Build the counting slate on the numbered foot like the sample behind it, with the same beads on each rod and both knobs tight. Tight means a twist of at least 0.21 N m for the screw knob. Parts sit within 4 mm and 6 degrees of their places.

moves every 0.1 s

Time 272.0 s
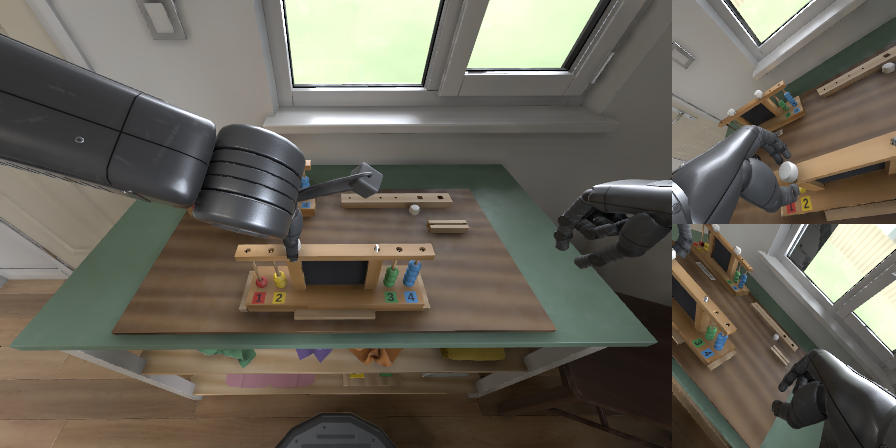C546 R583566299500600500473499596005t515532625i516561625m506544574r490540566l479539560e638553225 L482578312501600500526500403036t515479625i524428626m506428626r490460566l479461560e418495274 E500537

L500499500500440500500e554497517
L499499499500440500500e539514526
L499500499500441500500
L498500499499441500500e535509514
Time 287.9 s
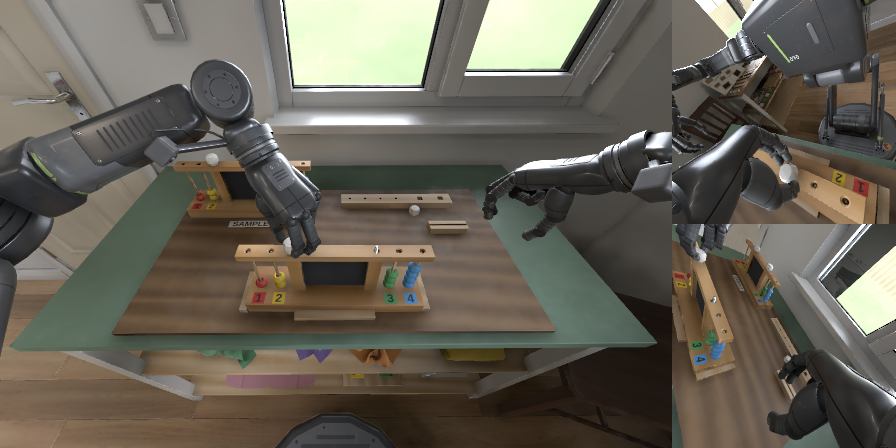C546 R575574322500600500439500580046t515518624i524578625m506579625r490540566l479539560e636544241 L482576312500600499424500566032t516477625i524432625m506429625r490458557l478459551e402545292 E500537

R484513539501481500500t500503500i500498500m500498500r500500498l500500499e486486539 L498475498500496500500t498505499i500494500r500501504l500502504
R484514539501481500500t500499500i500497500m500497500r500500499l501500500 L495474498500490500500t499501500r500501507l501502506
R485514539501481500500t500503500i500495500r499500500 L490477497500484500500l500501504
R484515539501481500500t500503500i500496500m500495500r500500501l500500501 L484482496500481500500r500501505l500500504
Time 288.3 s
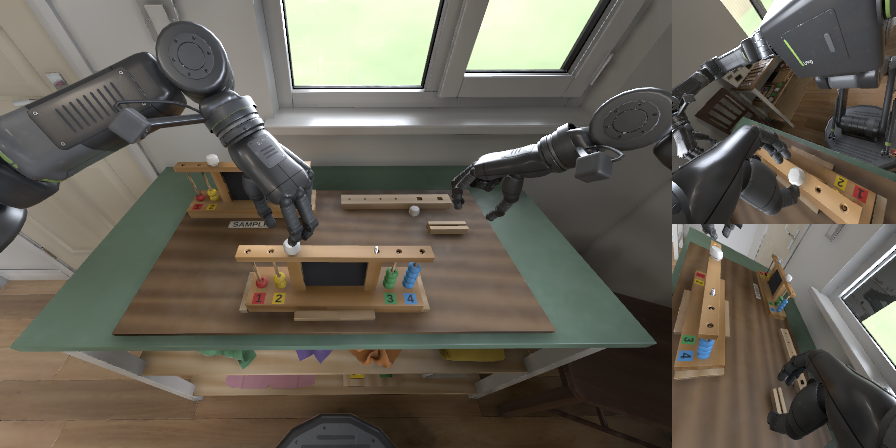C546 R569581338499600500421500561043t515518624i524575625m506577625r490540566l479539559e630540257 L479567311500600499415500553038t515480624i524428625m506427625r490459564l479461558e400541290 E500537

R485515539501481500500i500499500m500499500 L480486495501480500500l500500502
R485516539500480500500t500508499i500497500m500497500r500500498l500501498e471503545 L478490494500480500500e472493476
R486517538500480500500t500501500i500499500m500499500r500500499l501500500e467505545 L477492494500480500500
R486518538501481500500t500499500r500500501 L477494494500480500500
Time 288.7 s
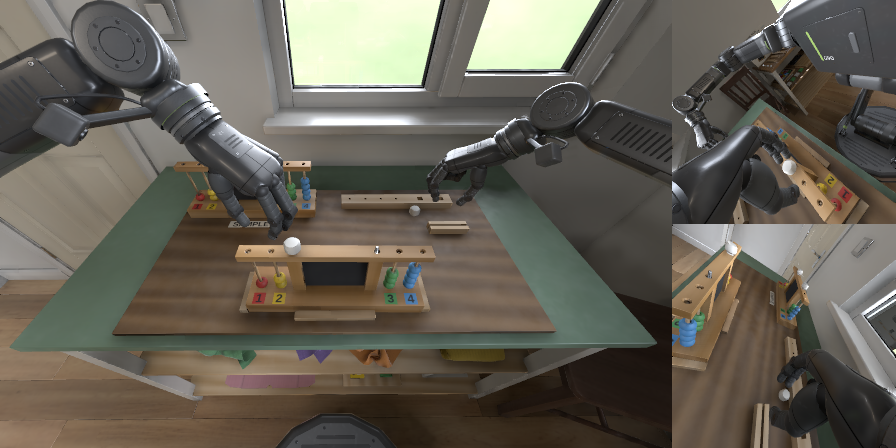C546 R564587352499600499409500540035t515523624i524573625m506574625r490540565l479539559e619541275 L472564310500600500405500531038t515480624i524428625m506427625r490460566l478461559e389539281 E500537

R486520538501481500500i500501500r500500501l500500501 L476496494500480500500
R486521537501481500500 L477497494500481500500
R488522532501482500500 L478498494500482500500
R491523526501484499500 L480498494501483500500
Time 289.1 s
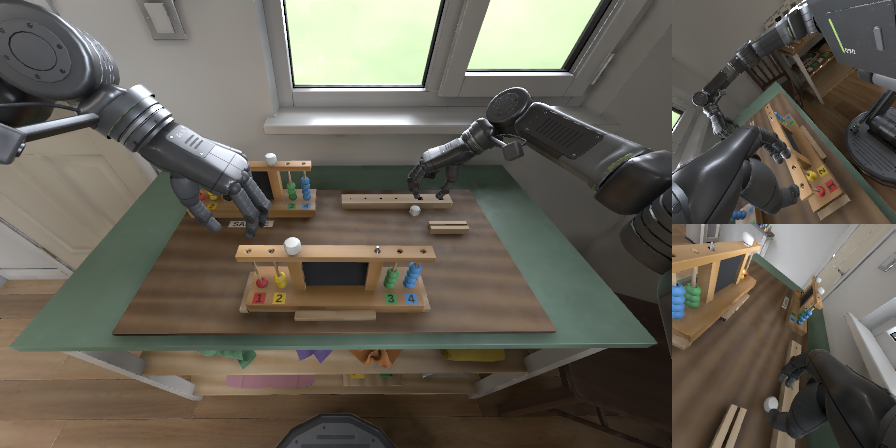C547 R558597368499600499401499513039t515520624i524574625m506574625r490540566l479539560e601548292 L462563307500600499400500502038t515480624i524428625m506427625r490460566l478461559e380539270 E500537

R493523521501486499500 L482499495500484500500
R496523513501489500500 L481499495500484500500
R498523506501493500500 L479499494500482500500
R501515501 L478499493500481500500
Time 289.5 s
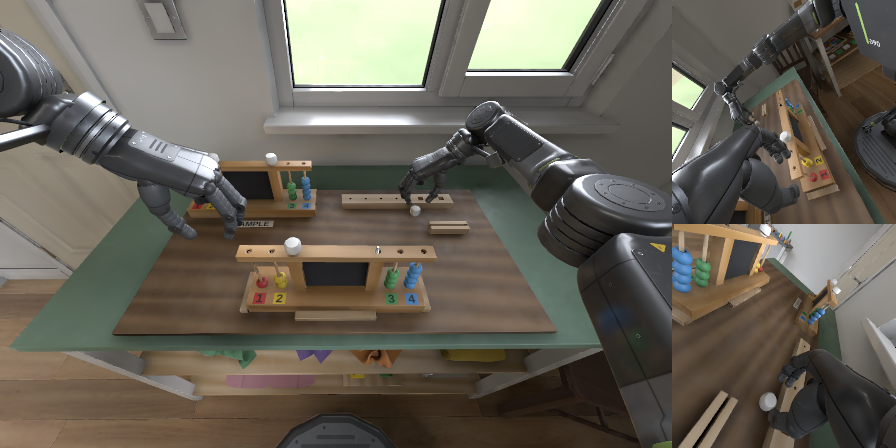C547 R556605373499600499400499500039t515520624i524574625m506574625r490540566l478539560e583554300 L456563306500600500402500482038t515480624i524428625m506427625r490460566l478461559e374541261 E500537

L478499493500480500500
L478500494500480500500
R501499499500500500500 L477501495501480500500
L478501495500480501500
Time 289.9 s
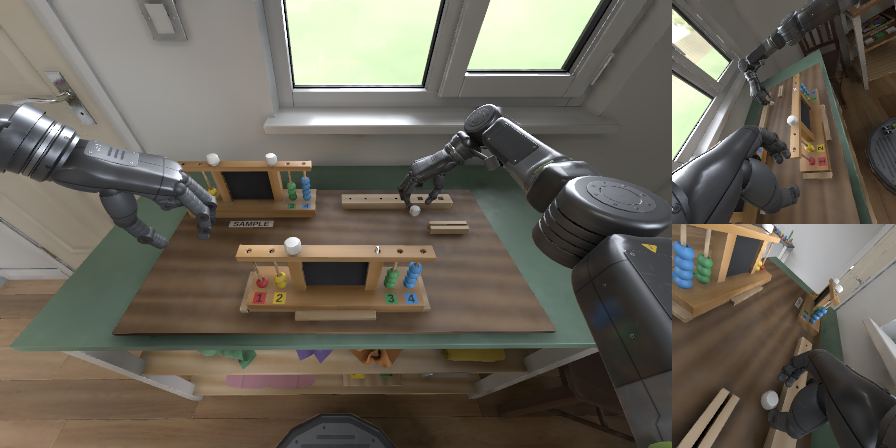C546 R556607373499600500400499499039t515520624i524574625m506574625r490540566l478539560e582555301 L445563304501600500412501453038t515480624i524428625m506427625r490460566l478461559e368543250 E500537

R500499499 L478501494500480501500
L478501494500480501500
L478501494500480500500
L478502494500480500500
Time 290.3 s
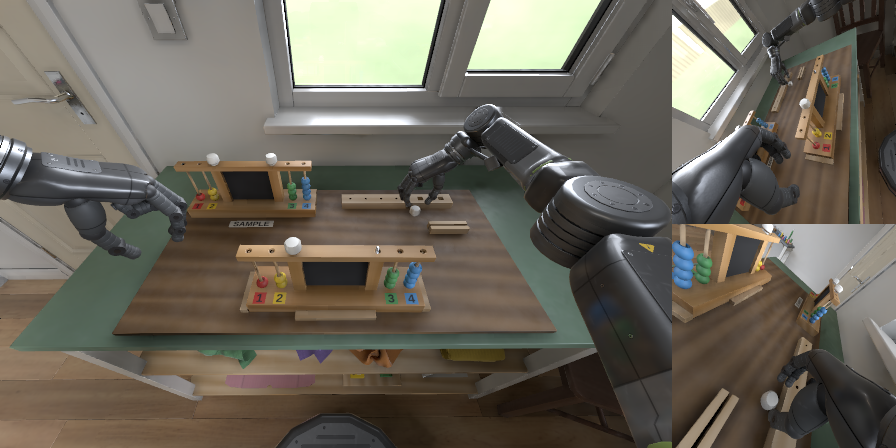C546 R556607373499600500400499499039t515520624i524574625m506574625r490540566l478539560e581555301 L436564302500600500428500431038t515480624i524428625m506427625r490460566l478461559e365546240 E500537

L478502494500481500500
L478502494500481501500
L478502494500480501500
L478502494500480500500
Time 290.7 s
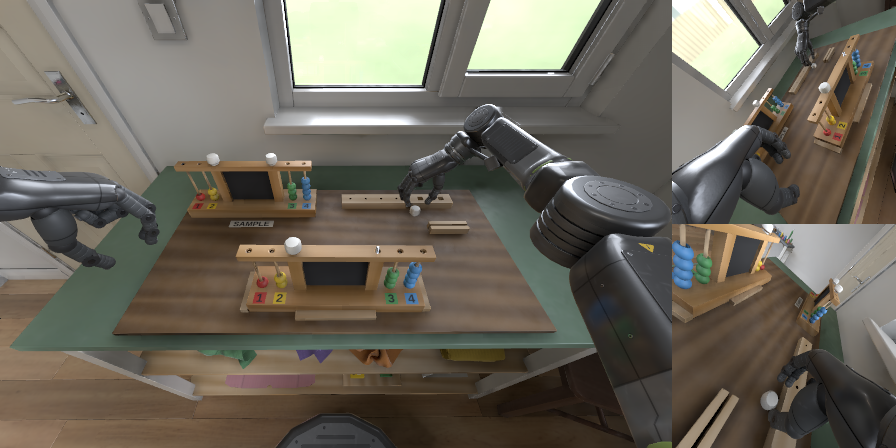C546 R556607373499600500400499499039t515520624i524574625m506574625r490540566l478539560e582555301 L429565300500600500446500416038t515480624i524428625m506427625r490460566l478461559e364549231 E500537

L478502494500480500500
L479502494500481501500
L480501495500482501500
L488500496500489500500
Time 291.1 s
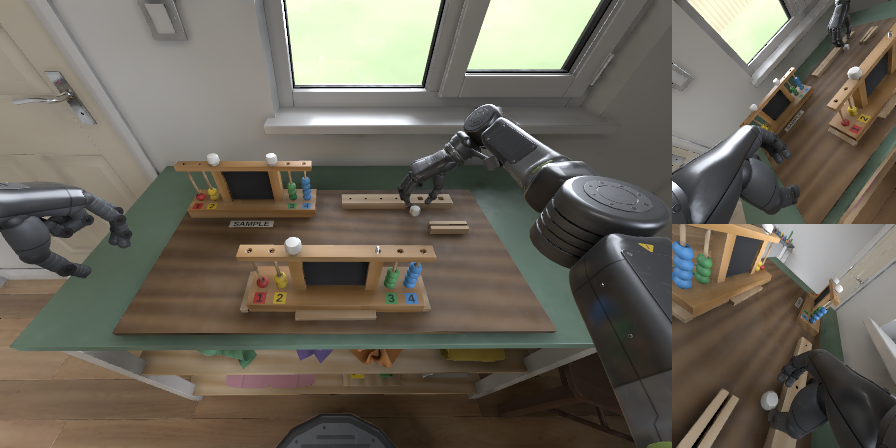C546 R556607373499600500400499499039t515520624i524574625m506574625r490540566l478539560e581555301 L419567298500600500473500404038t515480624i524428625m506427625r490460566l478461559e363551224 E500537

L495500498500495500500
hold
L501499499
hold
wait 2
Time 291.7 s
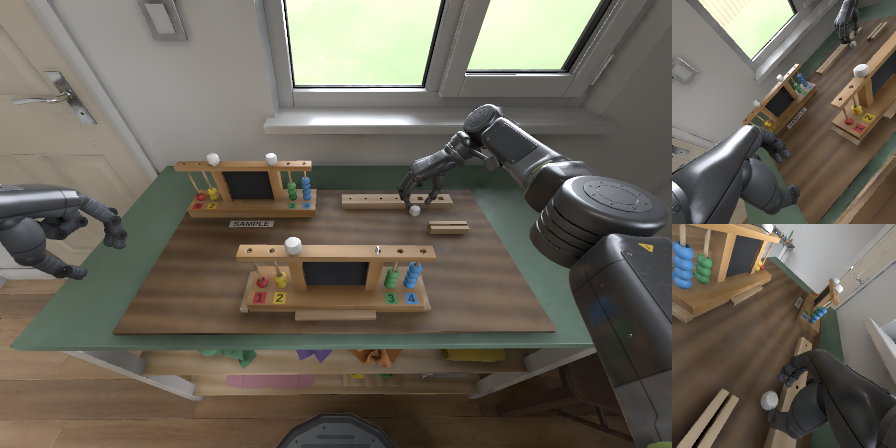C546 R556607373499600500400499499039t515520624i524574625m506574625r490540566l478539560e581555301 L418567298500600500475500403038t515480624i524428625m506427625r490460566l478461559e363552223 E500537

R502499498 L502498499
hold
L502498499
hold
hold
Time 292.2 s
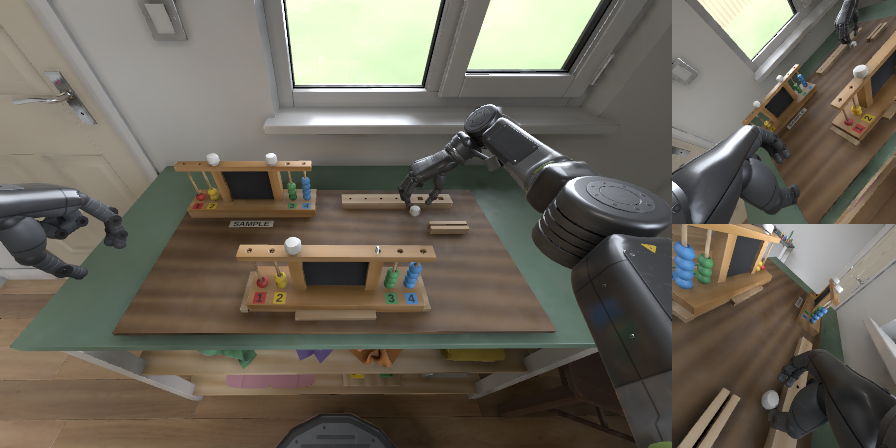C546 R557607373499600500400499499039t515520624i524574625m506574625r490540566l478539560e582555301 L419567298500600500475500403038t515480624i524428625m506427625r490460566l478461559e363552223 E500537

R501507499
R501514499
R501518499
R500515499
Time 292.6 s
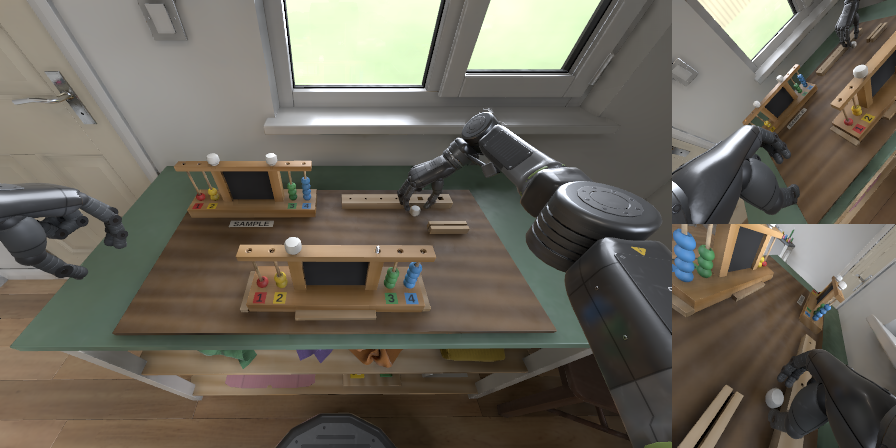C546 R557611373499600500400499499039t515520624i524574625m506574625r490540566l478539560e581558301 L419567298500600500475500403038t515480624i524428625m506427625r490460566l478461559e363552223 E500537

R501509499
R501505498
hold
hold
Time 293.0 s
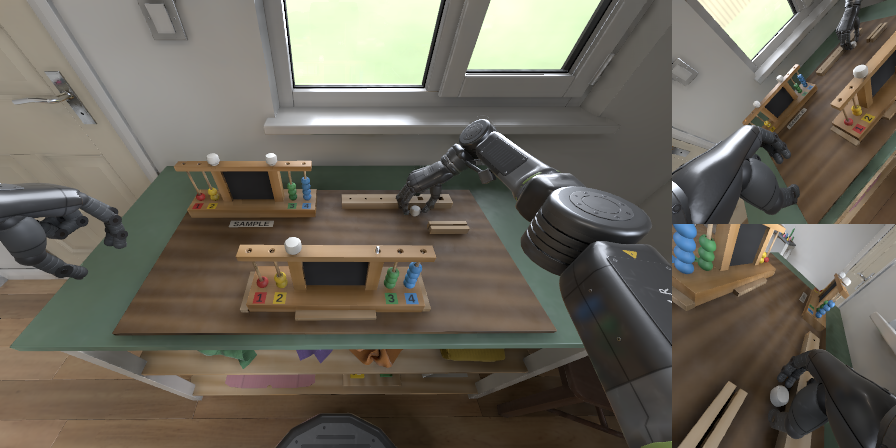C546 R557615373499600500400499499039t515520624i524574625m506574625r490540566l478539560e581559301 L419567298500600500475500403038t515480624i524428625m506427625r490460566l478461559e363552223 E500537

hold
Rt500503500i500497500m500497500
Rt500505500i500495500m500495500
Rt500505500
Rt500504500i500495500m500495500
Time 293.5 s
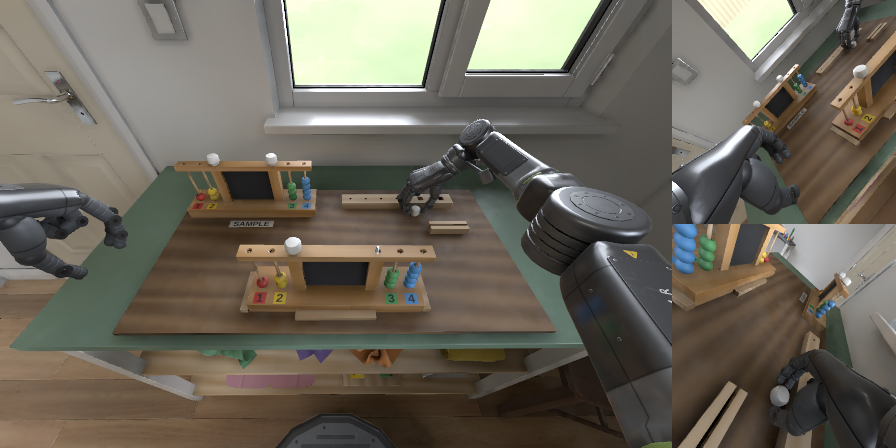C546 R557615373499600500400499499030t515524624i524569625m506570625r490540566l478539560e581559301 L419567298500600500475500403038t515480624i524428625m506427625r490460566l478461559e363552223 E500537

Rt500504500i500495500m500495500
Rt500504500i500495500m500495500
Rt500504500i500495500m500495500
Rt500499500i500495500m500495500
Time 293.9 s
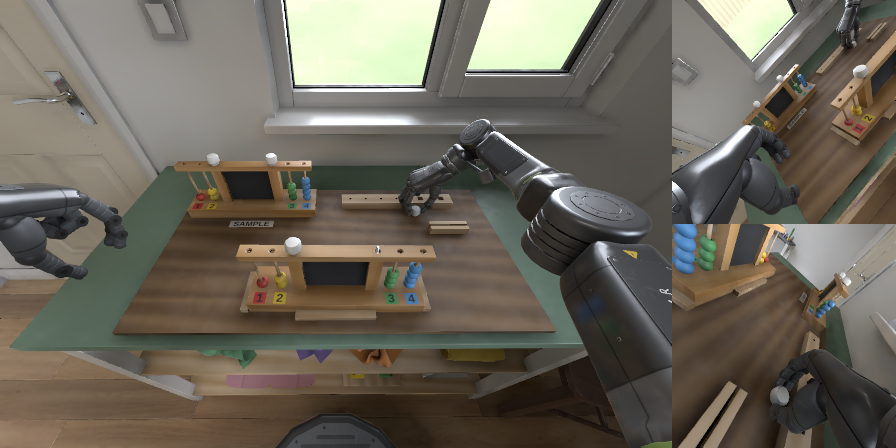C546 R557615373499600500400499499023t515527625i524564626m506564626r490540566l478539560e581559301 L419567298500600500475500403038t515480624i524428625m506427625r490460566l478461559e363552223 E500537

Rt500504499i500499499m500499499
Rt501510497i499497498m500498498r500500498l500500498
Rt501517495i499496498m500496497r500500497l501500497
Rt501515496i499494499
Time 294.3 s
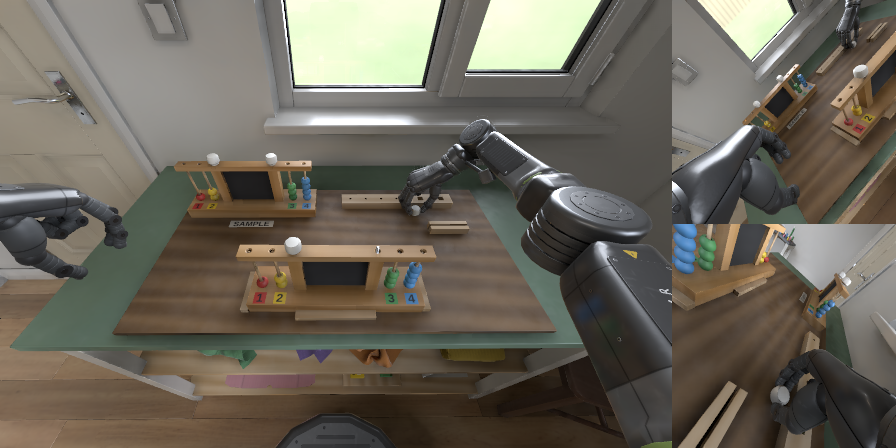C546 R557615373499600500400499499020t515529624i524564625m506565625r490540564l479539557e581559301 L419567298500600500475500403038t515480624i524428625m506427625r490460566l478461559e363552223 E500537

R500497499t501513497m500494498r500500497l501501497
R500489499500499500500i499493498r500500497
R500479498500497500500l500500498
R497472493500490500500r500500497l500500498
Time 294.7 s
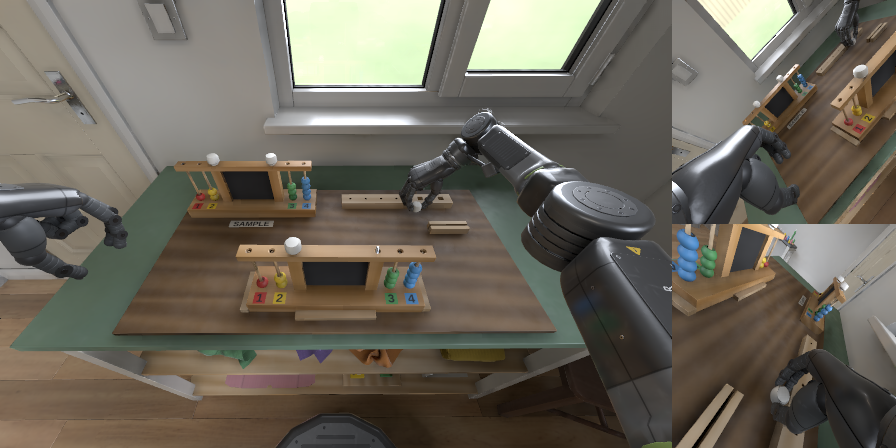C546 R557611373500600500400500497020t515529624i524564625m506564625r490540561l479540555e580558301 L419567298500600500475500403038t515480624i524428625m506427625r490460566l478461559e363552223 E500537

R493470487500484500500
R489470482500480500500r500501497l500501498e499482499
R489473478500479500500
R488474476500479500500
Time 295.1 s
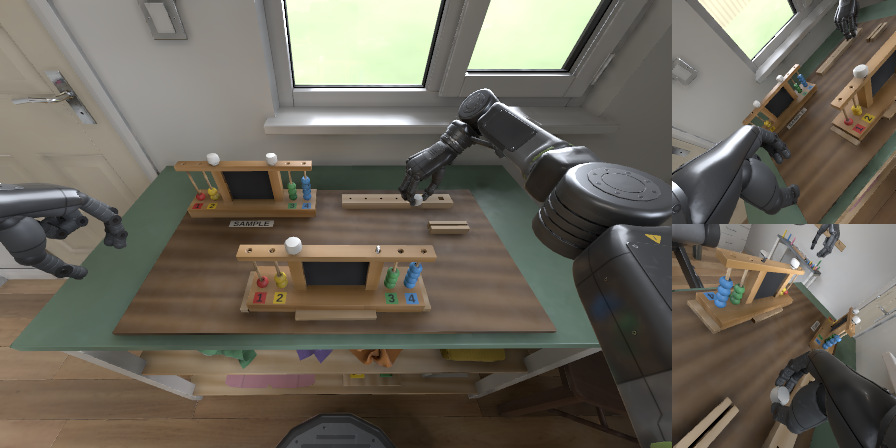C546 R552599366500600500405500469020t515529624i524564625m506564625r490541558l478541553e580551302 L419567298500600500475500403038t515480624i524428625m506427625r490460566l478461559e363552223 E500537

R486475475500479500500r500501498l500501498
R486476475500480500500
R486478475499480500500
R486479474499480500500r499502499
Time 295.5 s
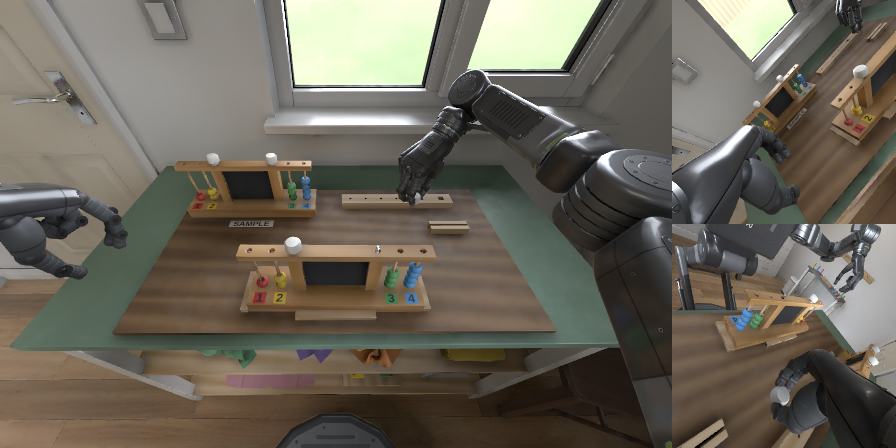C546 R546590357500600500417500444020t515529624i524564625m506564625r490542556l478542551e583546300 L419566298500600500475500403038t515480624i524428625m506427625r490460566l478461559e363552223 E500537

R485480474499479500500e500489498
R485480474500479501500e501487498
R484480473500479501500
R485481472500480500500
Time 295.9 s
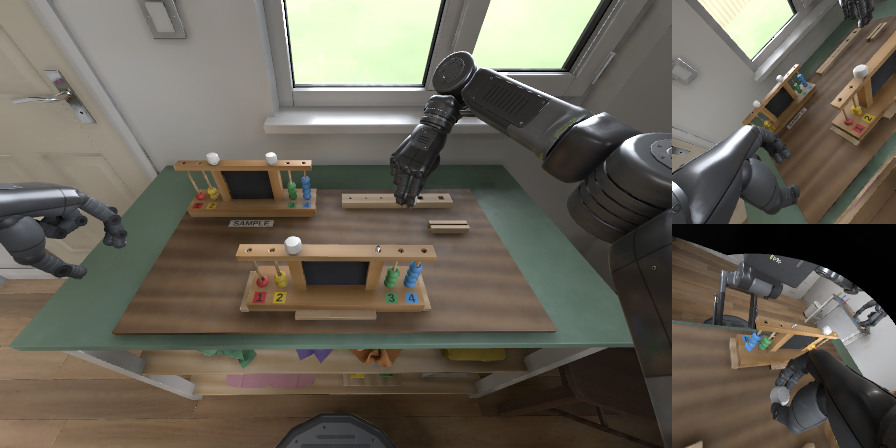C547 R540582346500600500436500423020t515529624i524564625m506564625r490543556l478542551e584541299 L419566298500600500475500403038t515480624i524428625m506427625r490460566l478461559e363552223 E500537

R484481472499480500500
R484482473499480500500
R483483473500479500500
R484484472500479500500e494489500
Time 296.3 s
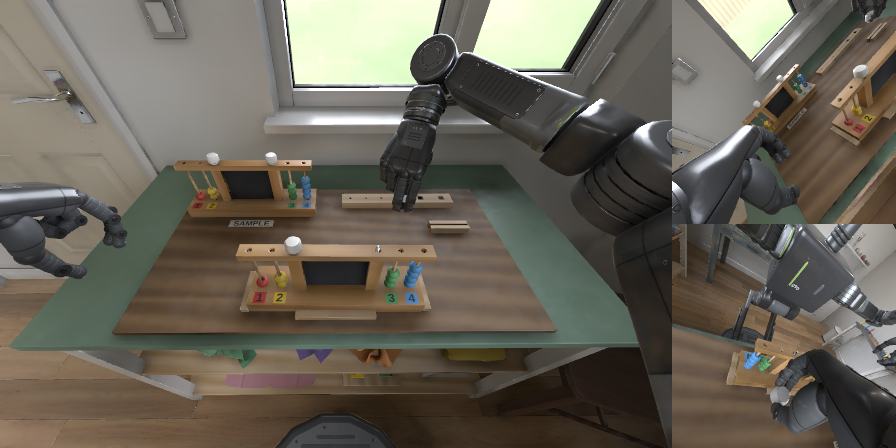C547 R533575336500600500460500408020t515529624i524564625m506564625r490543556l478542551e583538299 L419566298500600500475500403038t515480624i524428625m506427625r490460566l478461559e363552223 E500537

R484484471500479500500e494488499
R484485471499480500500e492486499
R483486471499479501500e490484499
R483488470499479500500e489481498
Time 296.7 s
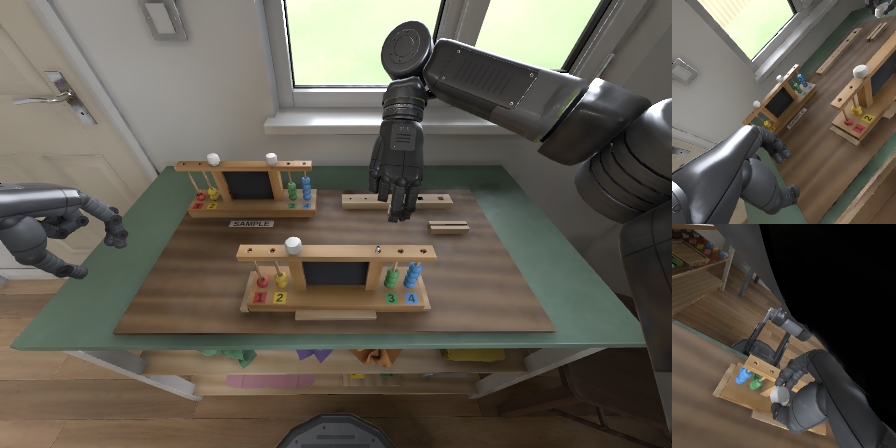C546 R527570325500600500488500401020t515529624i524564625m506564625r490543556l478542551e581533299 L419567298500600500475500403038t515480624i524428625m506427625r490460566l478461559e363552223 E500537

R483490470500480500500e489482498
R482495470500480500500e489488499
R484500472500481501500e490495501
R489510480499484500500e491503503
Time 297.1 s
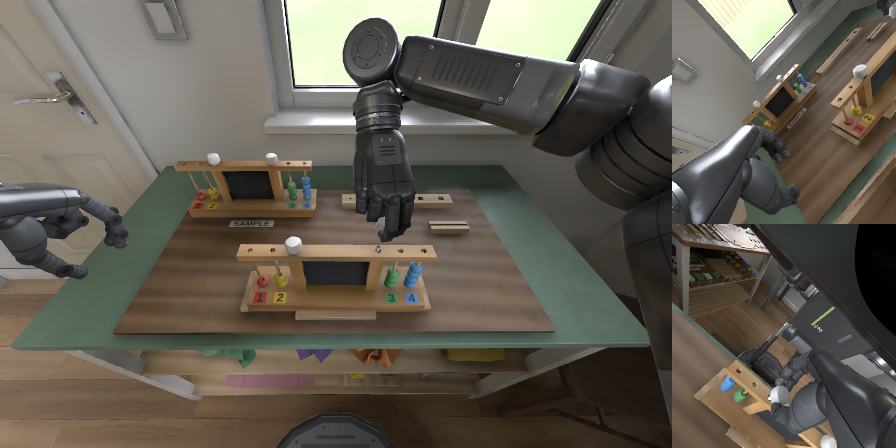C546 R520569314500600500515500401020t515529624i524564625m506564625r490543556l478542551e577527298 L419567298500600500475500403038t515480624i524428625m506427625r490460566l478461559e364552223 E500537

R495516489500489500500e494507504
R499514496e498505502
Re499502501
hold
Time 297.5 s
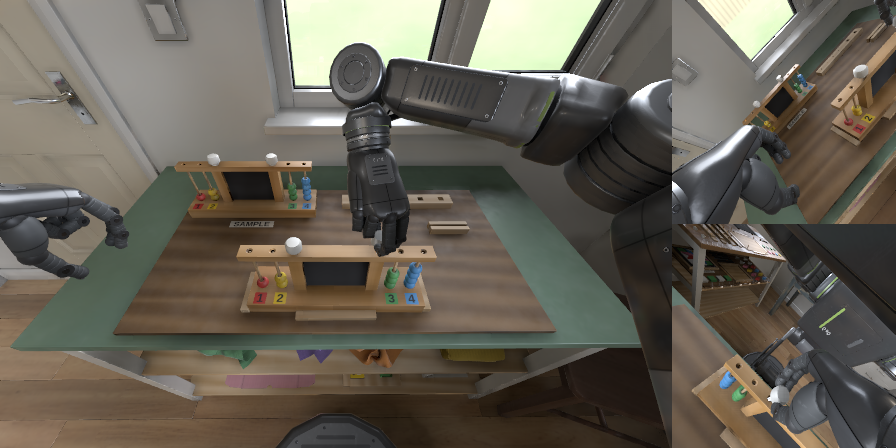C546 R519574312500600500522500402020t515529624i524564625m506564625r490543556l478542551e576529299 L419567298500600500475500403038t515480624i524428625m506427625r490460566l478461559e364552223 E500537

hold
hold
R501501499
R501503499
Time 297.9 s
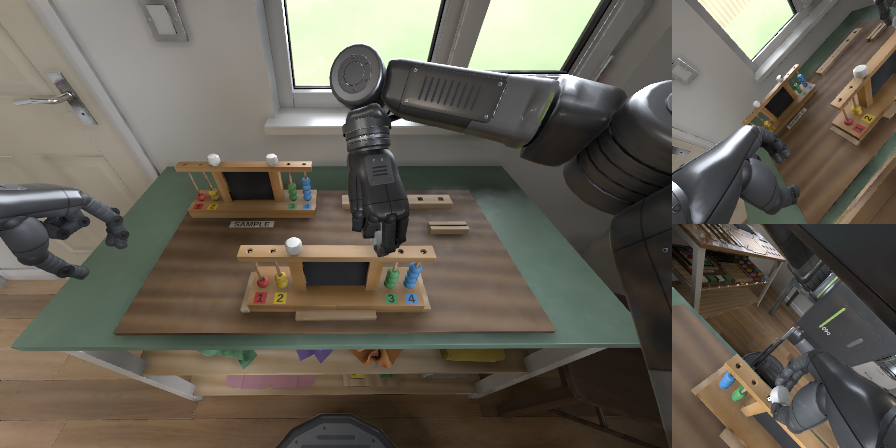C546 R519574312500600500522500402020t515529624i524564625m506564625r490543556l478542551e576529299 L419567298500600500475500403038t515480624i524428625m506427625r490460566l478461559e364552223 E500537

R501504499
R501505499
R501505499
R501504499
